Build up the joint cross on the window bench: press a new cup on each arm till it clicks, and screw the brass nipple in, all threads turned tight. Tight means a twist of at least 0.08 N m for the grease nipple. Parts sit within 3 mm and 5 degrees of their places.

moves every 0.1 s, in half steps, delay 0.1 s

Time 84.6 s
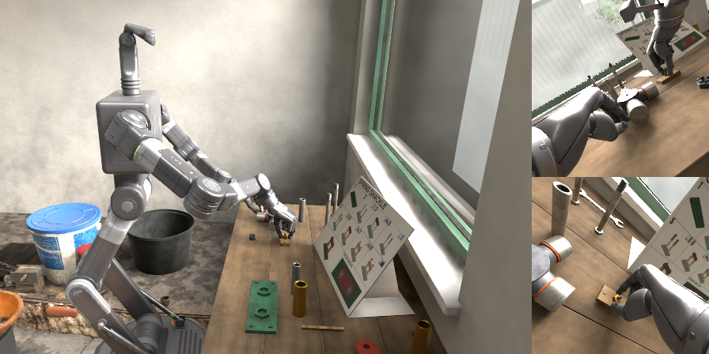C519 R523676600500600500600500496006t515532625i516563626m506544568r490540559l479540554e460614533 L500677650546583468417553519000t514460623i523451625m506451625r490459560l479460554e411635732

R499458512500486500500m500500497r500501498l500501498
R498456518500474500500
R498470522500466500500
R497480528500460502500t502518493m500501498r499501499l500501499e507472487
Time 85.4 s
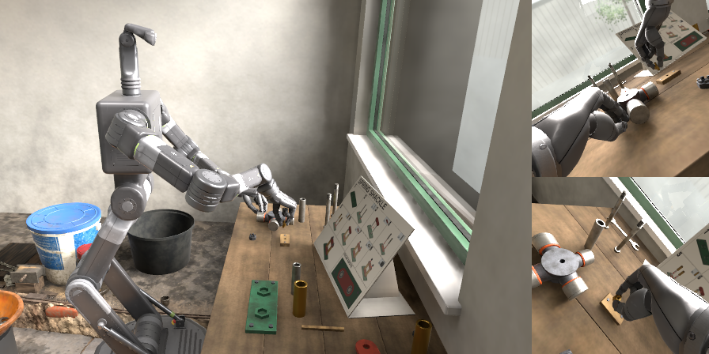C519 R521666607500600500594500533001t515536624i516560625m506545563r490542556l478542551e462607529 L500677650546583468417553519000t514460623i523451625m506451625r490459560l479460554e411635732

R497492528500458500500
R497494528500458502500
R497496528502458502500
R497496528502458500500
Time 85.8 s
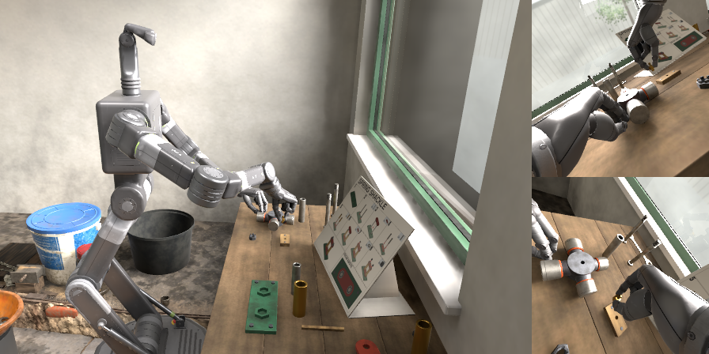C519 R520664612500600500581500559001t515536624i516560625m506545563r490543556l478542551e463604530 L500677650546583468417553519000t514460623i523451625m506451625r490459560l479460554e411635732

R497498528500458500500
R497500528500458500500
R497500528500458500500
R495502529500458500500
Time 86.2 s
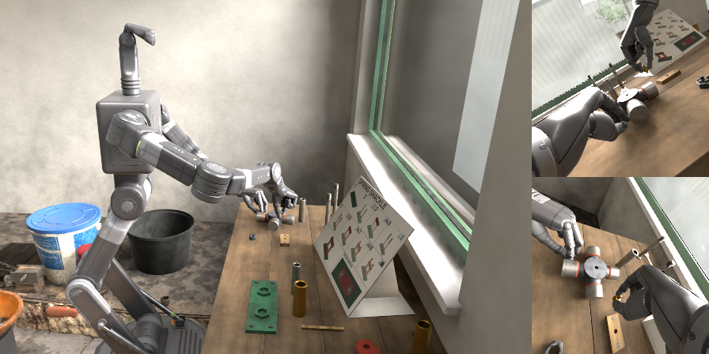C519 R519662617500600500561500579001t515536624i516560625m506545563r490543556l478542551e465602532 L500677650546583468417553519000t514460623i523451625m506451625r490459560l479460554e411635732

R496502526500458500500
R497502528500458500500e515496527
R497502528500458500500e515496529
R497500528500458500500
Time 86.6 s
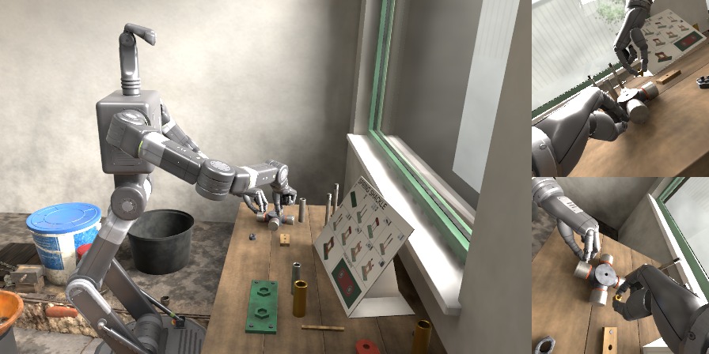C519 R518662622500600500536500593001t515536624i516560625m506545563r490543556l478542551e468602537 L500677650546583468417553519000t514460623i523451625m506451625r490459560l479460554e411635732

R496500526500458500500
R497500528500458500500
R495500529500458500500
R497498528500458500500
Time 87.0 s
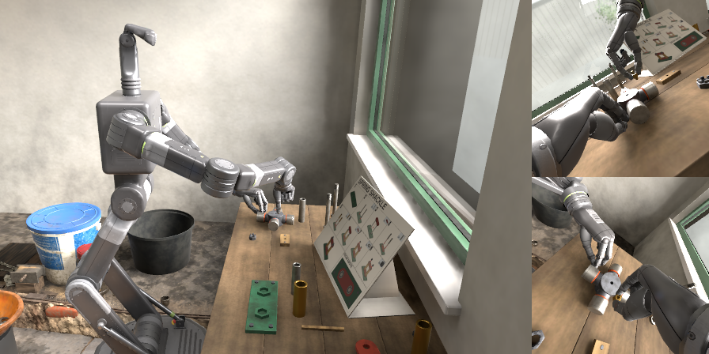C519 R517662627500600500508500600001t515536624i516560625m506545563r490543556l478542551e470603544 L500677650546583468417553519000t514460623i523451625m506451625r490459560l479460554e411635732

R497498528500458500500
R497498528500458500500
R497496528500458500500t503518493
R497496528500458500500
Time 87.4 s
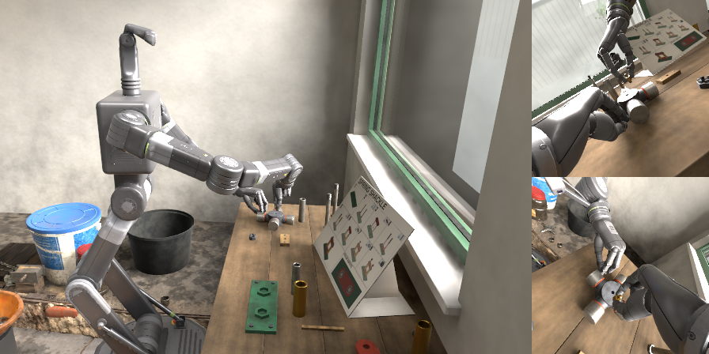C519 R516661633499600500479500598001t515536624i516560625m506545563r490543556l478542551e473604555 L500677650546583468417553519000t514460623i523451625m506451625r490459560l479460554e411635732

R496498526500460500500
R496508522498468500500
R498518516498476500500
R499518510500486500500
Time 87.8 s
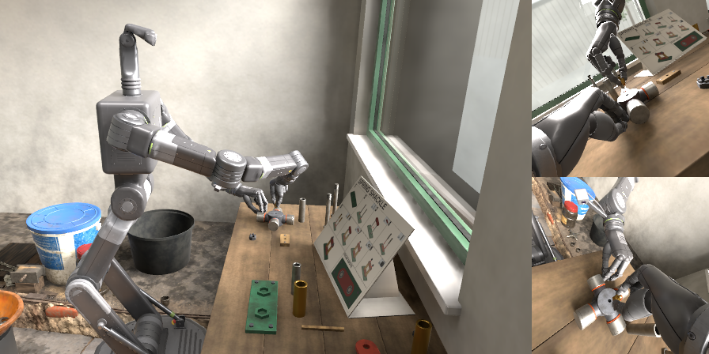C519 R515660638499600500454499589001t515536624i516560625m506545563r490543556l478542551e474603567 L500677650546583468417553519000t514460623i523451625m506451625r490459560l479460554e411635732

hold
R502506502
R502504502
hold
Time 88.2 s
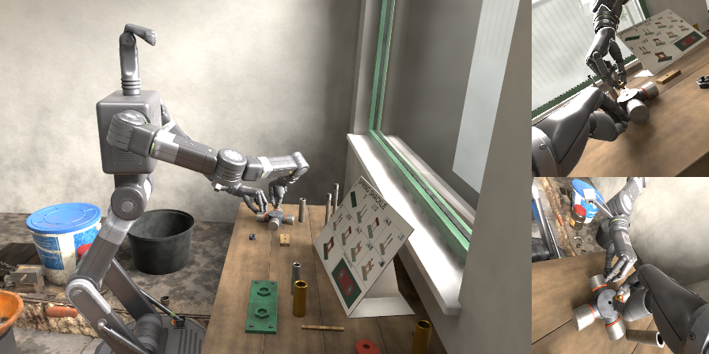C519 R514662639499600500449499586001t515536624i516560625m506545563r490543556l478542551e474604570 L500677650546583468417553519000t514460623i523451625m506451625r490459560l479460554e411635732

hold
R504514500498500498500
R506524497
R506526497
R504520500
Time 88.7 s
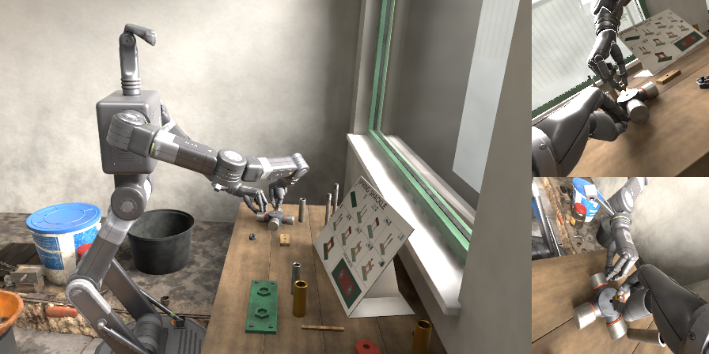C519 R515664638500600500449500586001t515536624i516560625m506545563r490543556l478542551e474605571 L500677650546583468417553519000t514460623i523451625m506451625r490459560l479460554e411635732

R502514502
R500514504500506500500
R502510504500540498500e501500446
R502508500500574498500
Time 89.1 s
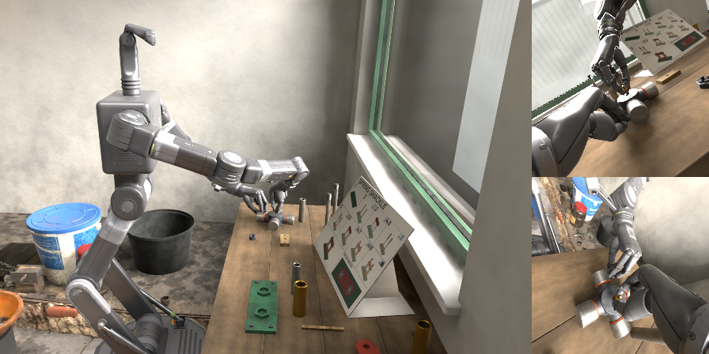C519 R515667638500600500450500587001t515536624i516559625m506545563r490543556l478542551e473606571 L500677650546583468417553519000t514460623i523451625m506451625r490459560l479460554e411635732

R500508498500590500500
R498508498500588500500
R500508500500584500500
R500508500502580500500
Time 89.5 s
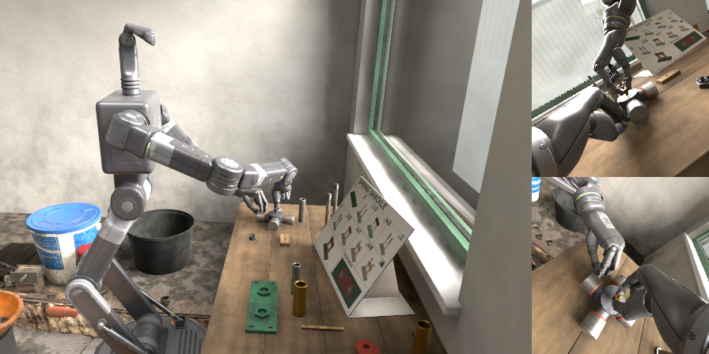C519 R515667638501600499500501600001t516537623i516560625m506545563r490543556l478542551e472606555 L500677650546583468417553519000t514460623i523451625m506451625r490459560l479460554e411635732

R498508500502576500500
R498508500500576500500
R500506500500580500500
R500506500500586500500
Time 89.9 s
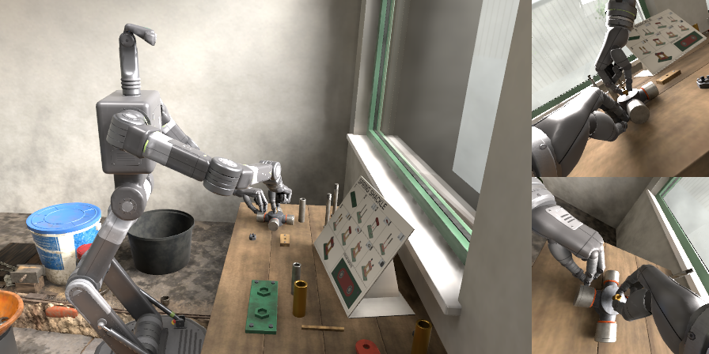C519 R515667638500600499550501587001t516536624i516560625m506545563r490543556l478542551e471604548 L500677650546583468417553519000t514460623i523451625m506451625r490459560l479460554e411635732

R500504502500592500500
R500504502500602498500
R500504502500616498500
R500504502500622498500e497534593
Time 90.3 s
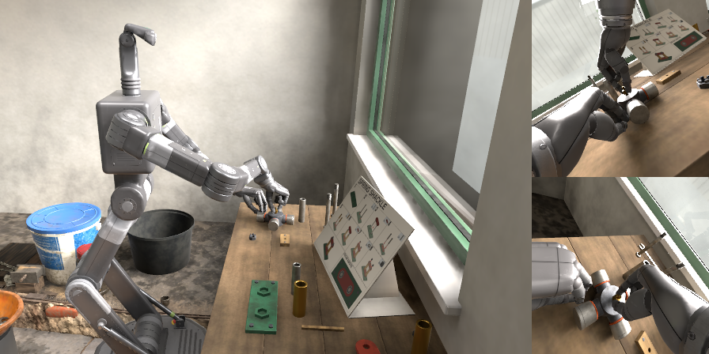C519 R514667638500600500591500542001t516536624i516559625m506545563r490543556l478542551e470610553 L500677650546583468417553519000t514460623i523451625m506451625r490459560l479460554e411635732

R502504504500624500500
R502504504498622500500
R502504504498622500500i503483494e487506624
R502504504498614500500e494476613
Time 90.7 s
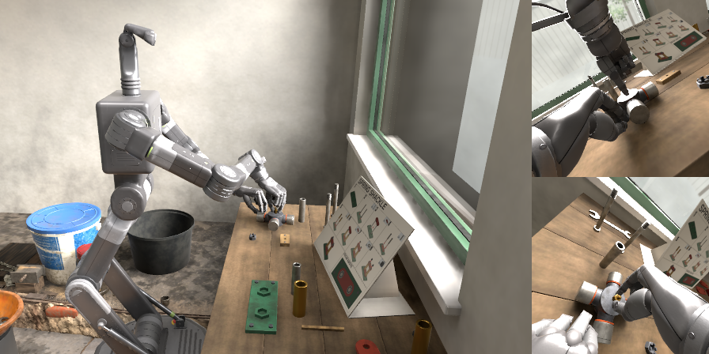C519 R514667638500600501592500461001t515535624i516558625m506545563r490543556l478542551e468617572 L500677650546583468417553519000t514460623i523451625m506451625r490459560l479460554e411635732

R502504504498598500500e503454596
R502504502498566500500t506520492
R502504502498534500500e503474532
hold
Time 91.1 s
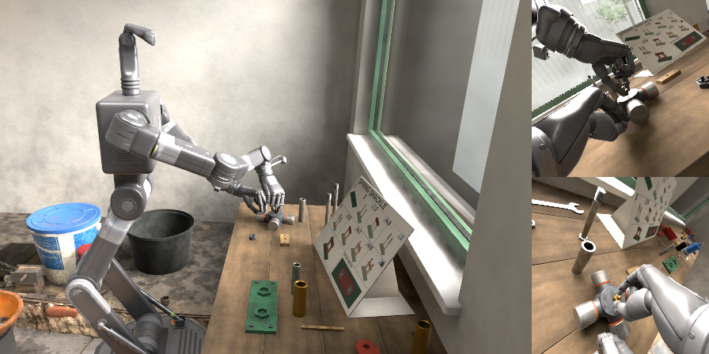C519 R514667638500600500550499413001t513536624i518559625m506545563r490543556l478542551e467612591 L500677650546583468417553519000t514460623i523451625m506451625r490459560l479460554e411635731

R504504502
hold
Rt506519493
hold
R504504502500498500500t503510497i500491497
R504502502500494500500t500501500i500500501e507490491
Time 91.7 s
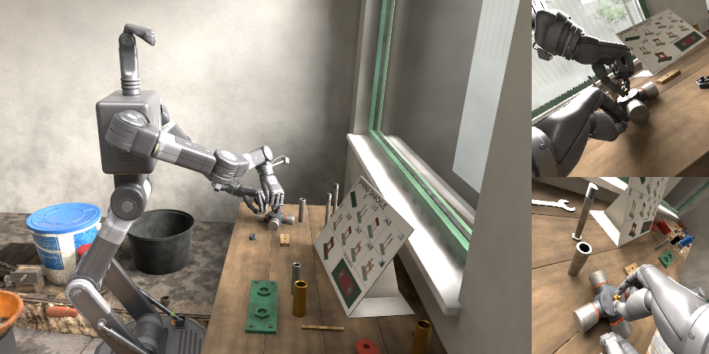C519 R514667638500600499545499411001t514536624i518559625m506545563r490543556l478542551e467611593 L500677650546583468417553519000t514460623i523451625m506451625r490459560l479460554e411635731

R504502502500482500500t500499500i500501500e514482477
R502502502500462500500t500499500i500502500
R502502502500432502500t501499499i500502499
R502502500500404502500t501498500i500503500e525484403
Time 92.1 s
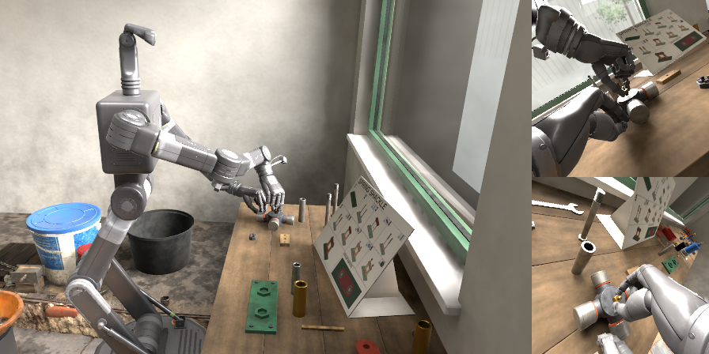C519 R514667638501600499556499417005t513533624i517560626m506545563r490543556l478542551e469609589 L500677650546583468417553519000t514460623i523451625m506451625r490459560l479460554e411635731

R502502500500386502500t501494500i499505500m500499504r500498504l501498502
R500502500500380500500t501494500m500499506l500499503
R500502500500378500500t501495500i498503500m500501507r500498507l501498505
R502502500500378502500t501499500m500500506r500500504l500499503e504464397
